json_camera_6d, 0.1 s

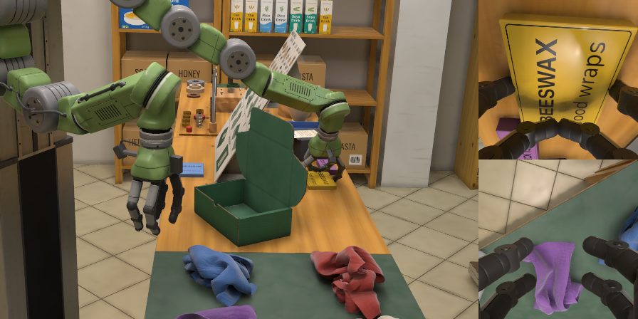R -156 113 1337, -4 94 33, 43 -28 86, 42, tips 19 -29 147, 18 29 146, -18 29 146, -18 -29 147. L 240 45 2137, -8 76 65, -99 1 -14, 77, tips 18 50 147, 18 -43 147, -18 -6 138, -18 6 138. Base. Camera 1592, 3 -94 -33
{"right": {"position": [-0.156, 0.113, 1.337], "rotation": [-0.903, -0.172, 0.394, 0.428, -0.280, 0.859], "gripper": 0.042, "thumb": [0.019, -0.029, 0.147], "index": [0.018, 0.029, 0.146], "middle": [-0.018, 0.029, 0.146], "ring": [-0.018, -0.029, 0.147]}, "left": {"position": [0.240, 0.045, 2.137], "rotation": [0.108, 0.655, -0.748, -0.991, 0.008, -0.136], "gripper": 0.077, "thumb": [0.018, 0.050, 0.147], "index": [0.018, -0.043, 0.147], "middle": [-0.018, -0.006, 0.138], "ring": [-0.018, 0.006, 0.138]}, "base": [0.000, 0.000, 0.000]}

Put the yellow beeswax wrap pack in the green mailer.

{"right": {"position": [-0.156, 0.114, 1.337], "rotation": [-0.903, -0.172, 0.394, 0.428, -0.281, 0.859], "gripper": 0.042, "thumb": [0.019, -0.029, 0.147], "index": [0.018, 0.029, 0.146], "middle": [-0.018, 0.029, 0.146], "ring": [-0.018, -0.029, 0.147]}, "left": {"position": [0.240, 0.045, 2.137], "rotation": [0.108, 0.656, -0.747, -0.991, 0.009, -0.136], "gripper": 0.062, "thumb": [0.019, 0.032, 0.145], "index": [0.018, -0.018, 0.143], "middle": [-0.018, -0.021, 0.144], "ring": [-0.018, 0.022, 0.144]}, "base": [0.000, 0.000, 0.000]}
